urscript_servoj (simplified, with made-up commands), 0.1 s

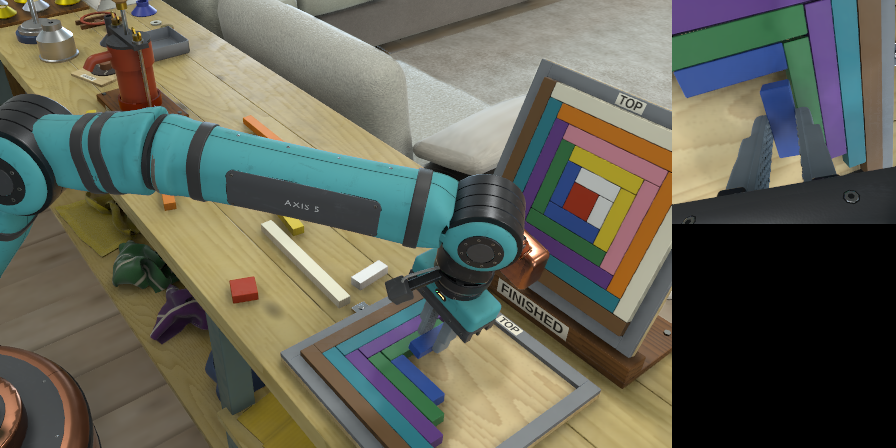R joints 41 32 64 9 94 -49, 741 -541 57, -4 24 -97, -13 96 25, 20. Base. Camera 329 -1047 719, 37 71 -60, 88 -47 -1
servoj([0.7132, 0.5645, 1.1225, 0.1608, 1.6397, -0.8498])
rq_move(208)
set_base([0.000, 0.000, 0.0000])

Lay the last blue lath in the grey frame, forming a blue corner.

servoj([0.7136, 0.5664, 1.1360, 0.1640, 1.6303, -0.8522])
rq_move(255)
